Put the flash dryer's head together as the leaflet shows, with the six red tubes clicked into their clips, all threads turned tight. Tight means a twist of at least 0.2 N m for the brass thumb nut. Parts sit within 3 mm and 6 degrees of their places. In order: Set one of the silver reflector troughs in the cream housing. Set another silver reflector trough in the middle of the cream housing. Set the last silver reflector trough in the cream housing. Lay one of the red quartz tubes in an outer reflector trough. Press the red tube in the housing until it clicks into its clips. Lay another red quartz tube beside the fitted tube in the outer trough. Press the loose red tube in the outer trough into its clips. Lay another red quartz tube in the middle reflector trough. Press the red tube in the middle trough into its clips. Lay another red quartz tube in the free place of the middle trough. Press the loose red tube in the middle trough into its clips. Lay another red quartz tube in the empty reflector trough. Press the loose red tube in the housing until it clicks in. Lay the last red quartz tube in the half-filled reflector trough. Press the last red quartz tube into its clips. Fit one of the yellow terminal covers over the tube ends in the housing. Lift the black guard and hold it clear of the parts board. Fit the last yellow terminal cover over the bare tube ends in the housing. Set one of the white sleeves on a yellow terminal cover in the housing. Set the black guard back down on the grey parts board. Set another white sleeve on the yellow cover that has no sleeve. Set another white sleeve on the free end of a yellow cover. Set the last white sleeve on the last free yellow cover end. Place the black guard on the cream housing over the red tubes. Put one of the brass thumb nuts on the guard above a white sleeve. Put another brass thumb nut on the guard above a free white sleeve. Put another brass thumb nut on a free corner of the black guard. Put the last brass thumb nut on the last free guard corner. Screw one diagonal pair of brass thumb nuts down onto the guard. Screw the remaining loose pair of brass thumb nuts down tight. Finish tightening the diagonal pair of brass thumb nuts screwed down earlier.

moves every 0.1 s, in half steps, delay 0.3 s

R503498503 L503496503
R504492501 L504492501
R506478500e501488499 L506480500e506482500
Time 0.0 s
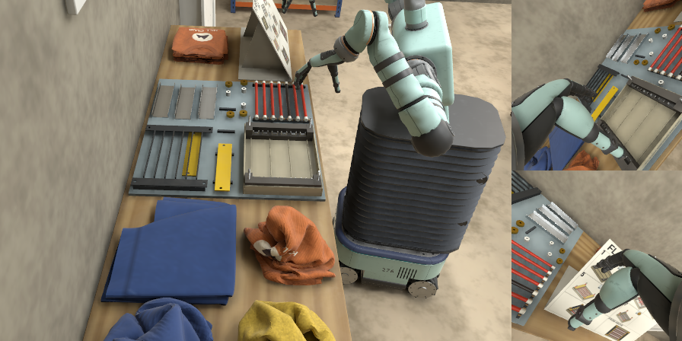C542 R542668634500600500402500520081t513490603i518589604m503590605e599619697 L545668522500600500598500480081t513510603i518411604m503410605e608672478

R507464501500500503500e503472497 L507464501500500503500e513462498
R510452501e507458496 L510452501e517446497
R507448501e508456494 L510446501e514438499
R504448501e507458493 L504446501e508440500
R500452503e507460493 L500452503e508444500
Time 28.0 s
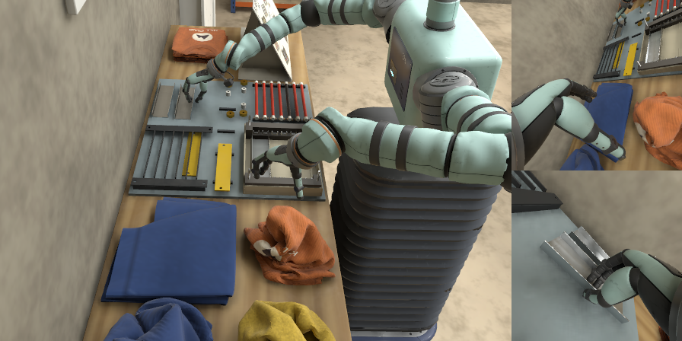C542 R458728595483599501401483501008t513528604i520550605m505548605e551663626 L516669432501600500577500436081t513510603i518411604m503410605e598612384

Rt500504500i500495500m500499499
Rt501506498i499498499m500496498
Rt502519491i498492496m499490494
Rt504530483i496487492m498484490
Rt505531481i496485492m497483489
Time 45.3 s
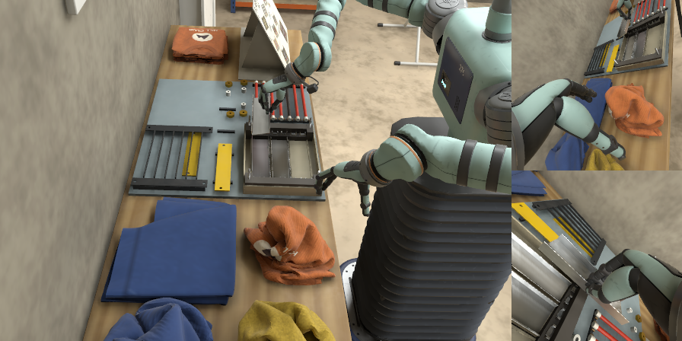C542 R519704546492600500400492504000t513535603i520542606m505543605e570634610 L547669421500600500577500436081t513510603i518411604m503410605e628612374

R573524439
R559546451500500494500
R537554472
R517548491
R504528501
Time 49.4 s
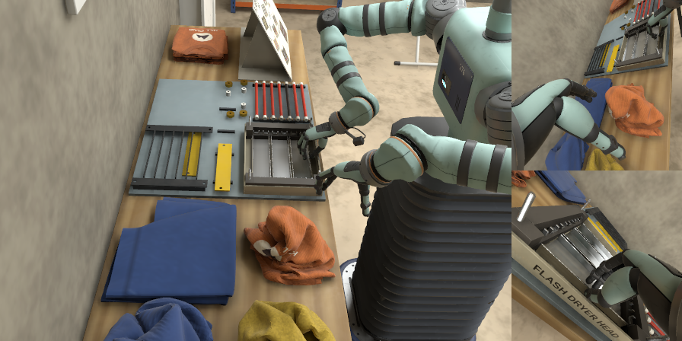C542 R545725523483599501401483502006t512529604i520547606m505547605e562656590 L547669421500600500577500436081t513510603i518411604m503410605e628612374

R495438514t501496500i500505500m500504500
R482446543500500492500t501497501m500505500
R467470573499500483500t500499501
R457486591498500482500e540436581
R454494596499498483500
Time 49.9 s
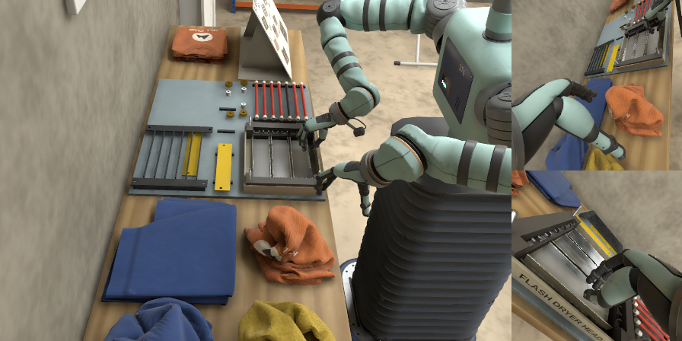C542 R544718526484599501401484501010t512527604i520550606m505549605e561651592 L547669421500600500577500436081t513510603i518411604m503410605e628612374

R454498596501500482500
R455498595499500480500
R455498595499500480500
R455500595501500482500
R454500596501500482500e520470516
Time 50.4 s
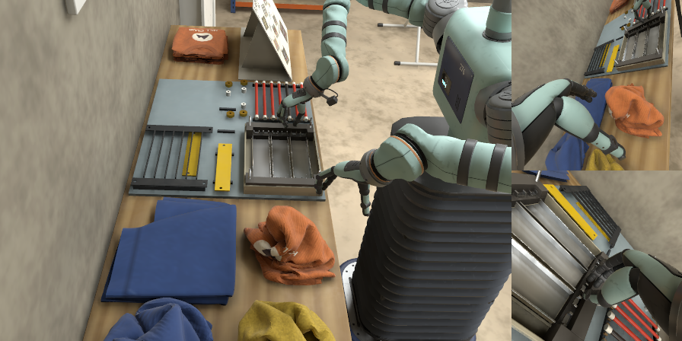C542 R531715553503600500400503501013t512527605i520552606m505552605e574634615 L547669421500600500577500436081t513510603i518411604m503410605e628612374

R454498596498500482500
R455498595499500483500
R455500595501498482500
R455500595501498482500
R458502589501498482500
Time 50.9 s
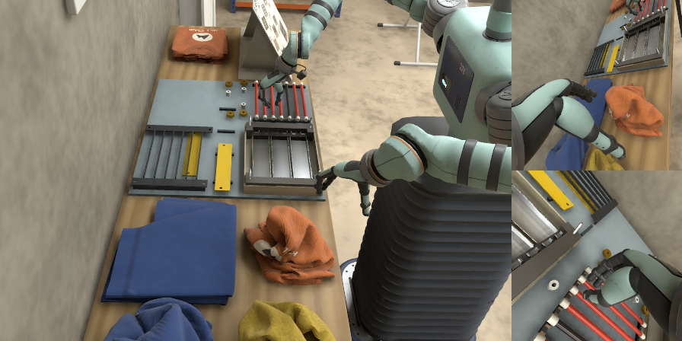C542 R520716577520598499402520501013t512527605i520552606m505552605e580628620 L547669421500600500577500436081t513510603i518411604m503410605e628612374

R472514562501498487500
R486524533501500496500
R496518513501500499500
hold
hold
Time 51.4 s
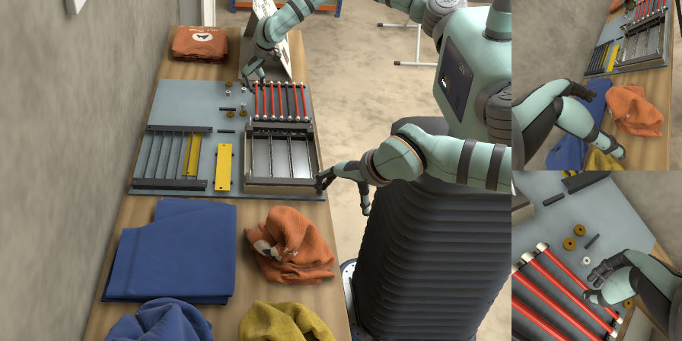C542 R510719598534594499406534500013t512527605i520552606m505552605e578631618 L547669421500600500577500436081t513510603i518411604m503410605e628612374

hold
R503514500
R504532498
R501532499501500501500
R503524500
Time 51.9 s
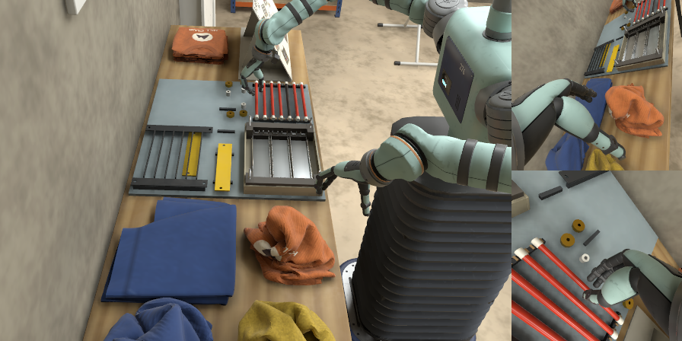C542 R509721599534594500406534500013t512527605i520552606m505552605e577633618 L547669421500600500577500436081t513510603i518411604m503410605e628612374

R503512500
hold
hold
R503496500t500504500i500496500m500497500
Rt500506500i500494500m500495500
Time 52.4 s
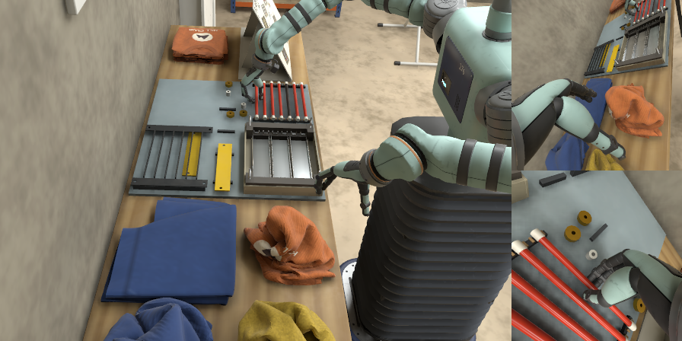C542 R509728599534594500406534500013t512527605i520552606m505552605e576637616 L547669421500600500577500436081t513510603i518411604m503410605e628612374

Rt500506500i500493500m500495500
Rt500501500i500496500
Rt501506498i499497499m500498499
Rt501511496i499496497m500497497
Rt502514495i498494497m500496497
hold
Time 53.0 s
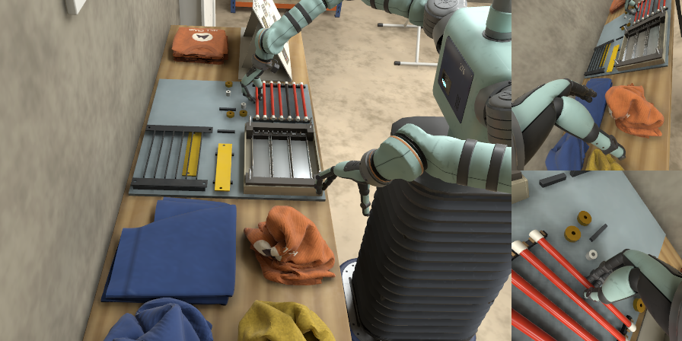C542 R509727598534594500406534500007t512529606i521548607m505549606e576637616 L547669421500600500577500436081t513510603i518411604m503410605e628612374

Rt501511496m500495498
hold
hold
R503466497
R507438487
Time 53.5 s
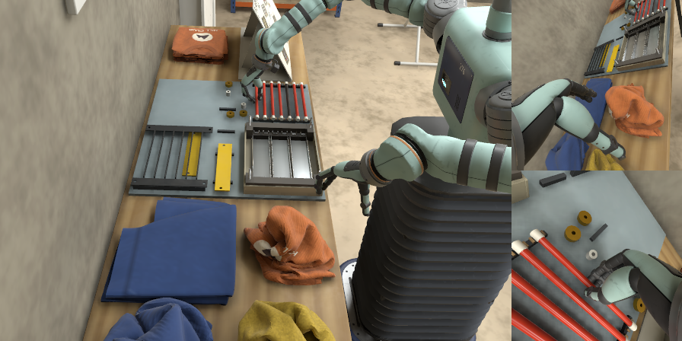C542 R509728599534594500406534500005t513531604i520549606m506549605e576637616 L547669421500600500577500436081t513510603i518411604m503410605e628612374

R521442457500500506500
R537462428499500510500e506458503
R544478412499500513500
R546488406499500513500
R546492406499500510500
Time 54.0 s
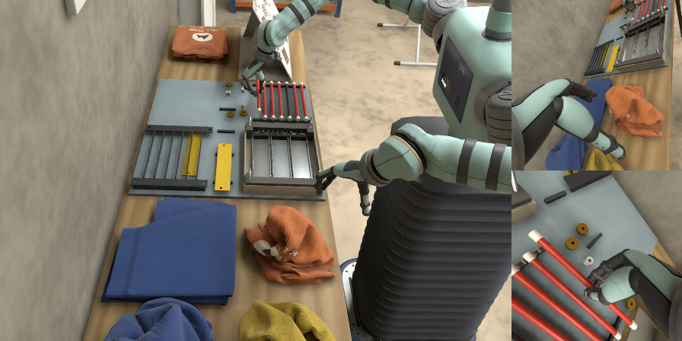C542 R511719594532595501405532501005t512531604i520548606m506549605e578631618 L547669421500600500577500436081t513510603i518411604m503410605e628612374

R546494406499500510500
R546494406499500513500
R546494406499500513500
R548494405498500511500
R546494406498500511500
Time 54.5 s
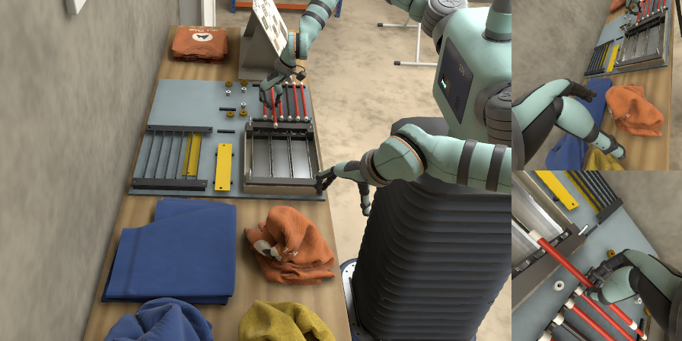C542 R523716569521598501402521500005t512531604i520548606m506549605e577626617 L547669421500600500577500436081t513510603i518411604m503410605e628612374

R545494408499500513500e457518446
R546494406499500513500e454520435
R546494406499500513500e453522424
R544498412499500510500e457524419
R533510438499500507500
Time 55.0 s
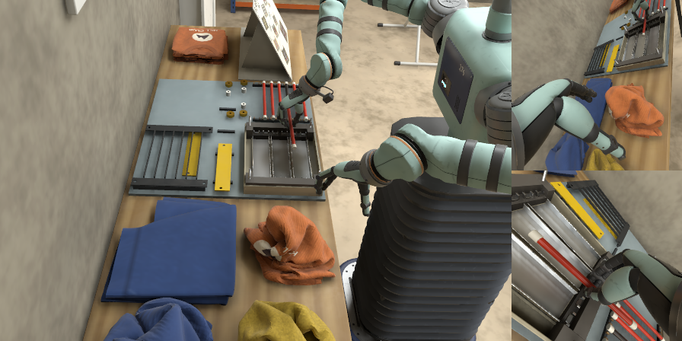C542 R535715543509600500400509500005t512531604i520548606m506549605e568631607 L547669421500600500577500436081t513510603i518411604m503410605e628612374

R520522467
R508518488499500501500
hold
hold
hold
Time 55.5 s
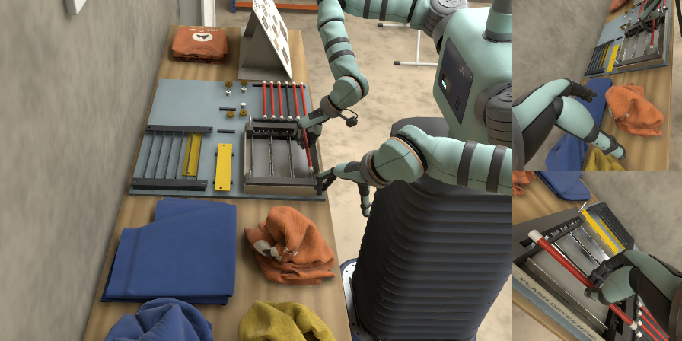C542 R544717524500600500400500500005t512531604i520548606m506549605e558638589 L547669421500600500577500436081t513510603i518411604m503410605e628612374

R503512503500504500500
R503524503500506500500
R503524503
R503518503
R503510503
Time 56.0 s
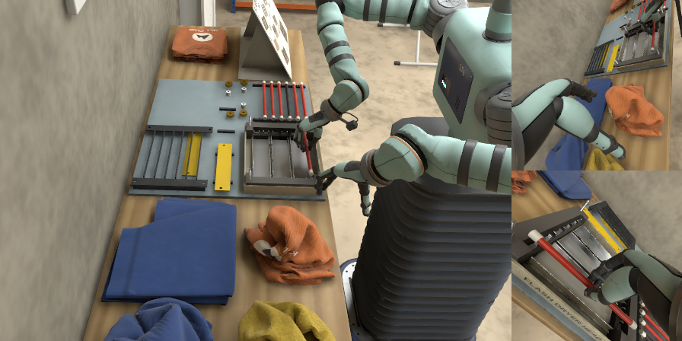C542 R544720524500600500400500502005t512531604i520548606m506549605e558641588 L547669421500600500577500436081t513510603i518411604m503410605e628612374

R501500501
hold
hold
Rt502508497i500495498m499496498
Rt501503499i500498499m500499499
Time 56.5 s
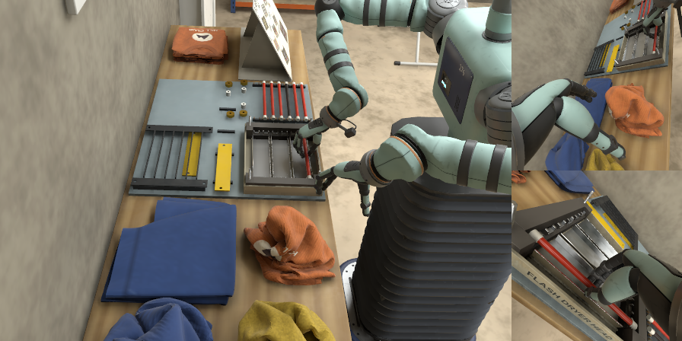C542 R544724524500600500400500502005t512531604i520548606m506549605e558644588 L547669421500600500577500436081t513510603i518411604m503410605e628612374

Rt500499500i500501500m500501500
Rt500499500i499502500m500502500
Rt500498500i499502500m500502500
Rt500498500i500503500m500503500
Rt500498500i500502500m500502500
Rm500501500
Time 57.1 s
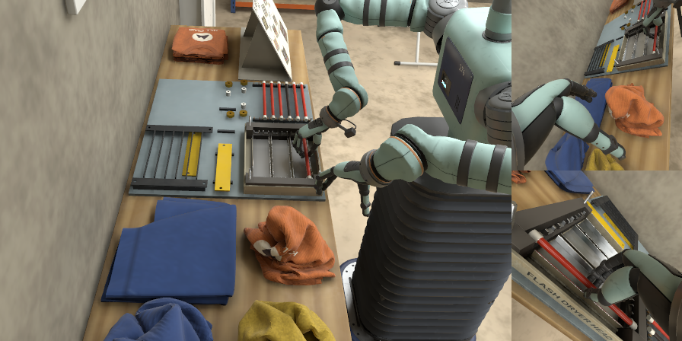C542 R544724524500600500400500502008t512529605i520550606m506550605e558644588 L547669421500600500577500436081t513510603i518411604m503410605e628612374

R501496501
R501486501
R503478503t501503500i500497500m500498500
R501478501500498500500t501505500i500494500m500496500
R501482501501496501500t500505500m500496500
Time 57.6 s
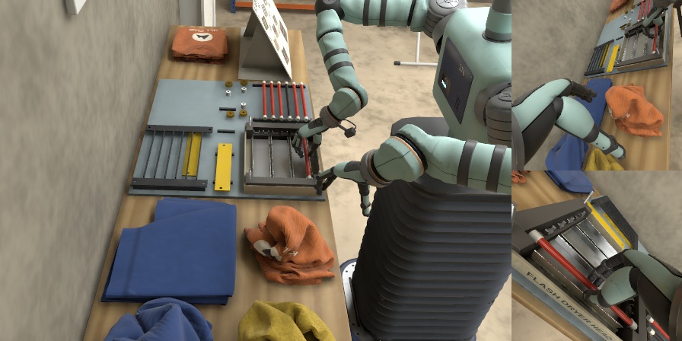C542 R544723524500600500400500502013t512527604i520552606m506553605e558643588 L547669421500600500577500436081t513510603i518411604m503410605e628612374

Rt500505500i500494500m500495500
Rt500505500i500494500m500495500
R501502501t500505500m500495500
R501508501m500495500e498502496
R503512503t501509497i499494498m499496498
